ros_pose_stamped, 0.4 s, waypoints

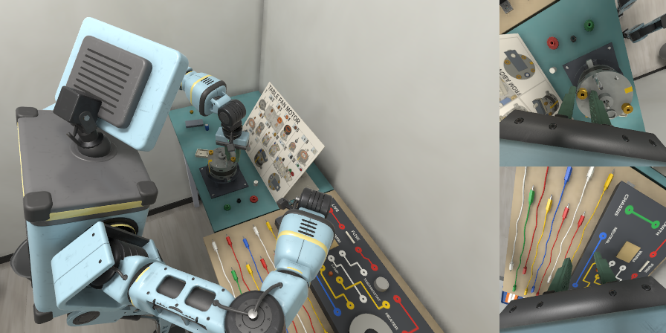R 496 -355 1011, -1 -1 -100, 86 52 -1, 42. L 498 66 993, 0 -1 -100, -72 70 0, 26. Base. Camera 158 -609 1794, 35 56 -75, 87 -50 3
right_pose: {position: {x: 0.4963, y: -0.3554, z: 1.0112}, orientation: {x: -0.492, y: -0.871, z: 0.006, w: 0.003}}
right_gripper: {position: 0.0417}
left_pose: {position: {x: 0.4979, y: 0.0662, z: 0.9929}, orientation: {x: 0.390, y: -0.921, z: 0.003, w: 0.004}}
left_gripper: {position: 0.0257}
base: {forward: 0.0000, left: 0.0000, turn_left: 0.000}

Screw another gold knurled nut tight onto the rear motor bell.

right_pose: {position: {x: 0.4969, y: -0.3551, z: 1.0124}, orientation: {x: -0.492, y: -0.871, z: 0.005, w: 0.003}}
left_pose: {position: {x: 0.4983, y: 0.0658, z: 0.9937}, orientation: {x: 0.660, y: -0.751, z: 0.004, w: 0.001}}
left_gripper: {position: 0.0000}
base: {forward: -0.0001, left: -0.0001, turn_left: 0.000}
